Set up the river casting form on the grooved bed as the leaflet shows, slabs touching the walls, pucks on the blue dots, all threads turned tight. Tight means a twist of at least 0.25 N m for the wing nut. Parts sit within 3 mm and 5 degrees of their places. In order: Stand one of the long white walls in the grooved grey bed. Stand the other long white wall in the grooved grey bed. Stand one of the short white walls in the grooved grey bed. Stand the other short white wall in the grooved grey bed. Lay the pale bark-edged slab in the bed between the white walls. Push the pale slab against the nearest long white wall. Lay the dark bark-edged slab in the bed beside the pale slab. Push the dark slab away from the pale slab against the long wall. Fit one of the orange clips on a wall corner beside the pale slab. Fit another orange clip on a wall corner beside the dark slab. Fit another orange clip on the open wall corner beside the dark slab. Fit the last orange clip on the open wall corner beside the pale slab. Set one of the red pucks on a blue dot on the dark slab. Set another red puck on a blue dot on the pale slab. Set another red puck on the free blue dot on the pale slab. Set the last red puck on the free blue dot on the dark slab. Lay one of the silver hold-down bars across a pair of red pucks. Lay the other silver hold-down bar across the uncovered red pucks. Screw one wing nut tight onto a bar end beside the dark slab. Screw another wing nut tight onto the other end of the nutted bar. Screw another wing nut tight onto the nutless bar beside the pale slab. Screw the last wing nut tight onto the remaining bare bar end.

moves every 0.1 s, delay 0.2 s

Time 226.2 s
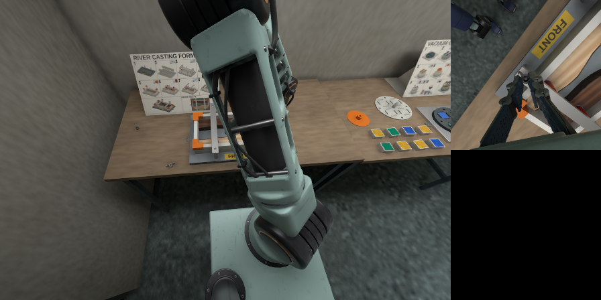C558 R538647352499600501419499558014e494518305 E495558

R500500500500500499540
hold
hold
hold
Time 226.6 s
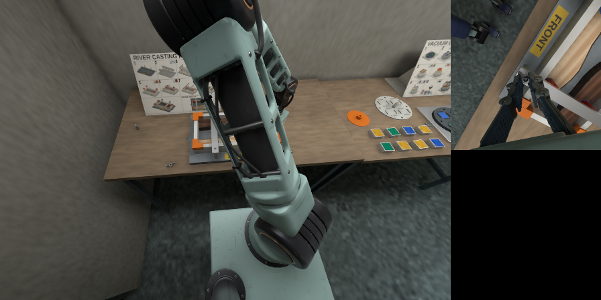C558 R538647352500600501420499560014e493518305 E495558

hold
hold
hold
hold
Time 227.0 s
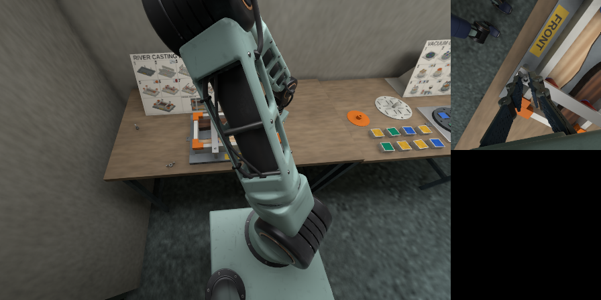C558 R538647352500600501420500560025e493518305 E495558

hold
hold
R500500499500497500500
R500500499500485500500
